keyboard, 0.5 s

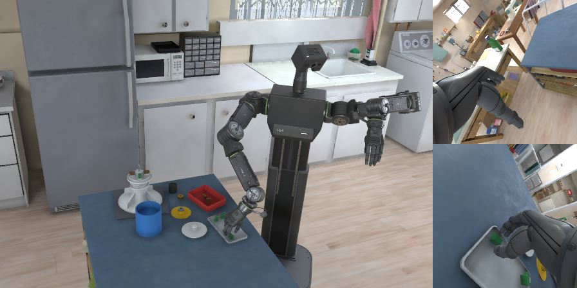R 118 1166 1478, -13 98 17, -80 0 -61, 30, tips 12 18 105, 20 60 105, 5 60 106, -8 34 55, -18 33 50. L 620 764 1466, 0 100 0, 23 0 97, 81, tips 13 10 103, 18 -89 104, 3 -90 105, -11 -90 102, -24 -88 86. Base. Camera 1202, 2 45 89, 100 -4 0

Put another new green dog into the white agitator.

R> f6 x30 thumb 0 8 -1 index 0 -7 0 middle 0 -7 -1
